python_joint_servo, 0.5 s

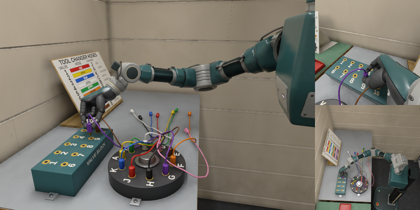R joints 59 30 -60 85 69 -50 41, 637 36 117, -13 57 -81, 97 24 1, 3, tips 15 34 124, 17 58 126, 7 45 62, -10 43 56, -22 42 51. Torso joints 728. Base. Camera 223 578 404, 31 -90 -32, -95 -32 1
arm.servo_j([1.033, 0.529, -1.042, 1.481, 1.199, -0.872, 0.722])
arm.gripper.move(0.003)
arm.move_thumb(0.015, 0.034, 0.124)
arm.move_index(0.017, 0.058, 0.126)
arm.move_middle(0.007, 0.045, 0.062)
arm.move_ring(-0.010, 0.043, 0.056)
arm.move_little(-0.022, 0.042, 0.051)
torso.move(0.728)
base.move(0.000, 0.000, 0.000)

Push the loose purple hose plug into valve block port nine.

arm.servo_j([1.000, 0.547, -1.041, 1.482, 1.233, -0.789, 0.680])
arm.gripper.move(0.000)
arm.move_thumb(0.017, 0.046, 0.120)
arm.move_index(0.018, 0.044, 0.121)
arm.move_ring(-0.010, 0.042, 0.056)
arm.move_little(-0.021, 0.042, 0.051)
torso.move(0.727)
